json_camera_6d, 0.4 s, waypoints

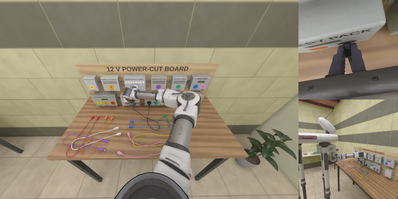R -131 34 836, -1 32 95, 100 0 2, 13. Base. Camera 1441, 0 -76 -65
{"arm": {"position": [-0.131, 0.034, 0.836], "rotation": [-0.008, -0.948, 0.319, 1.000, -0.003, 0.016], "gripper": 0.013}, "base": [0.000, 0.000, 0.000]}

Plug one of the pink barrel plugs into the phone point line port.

{"arm": {"position": [-0.131, 0.033, 0.835], "rotation": [-0.004, -0.950, 0.313, 1.000, 0.001, 0.015], "gripper": 0.027}, "base": [0.000, 0.000, 0.000]}
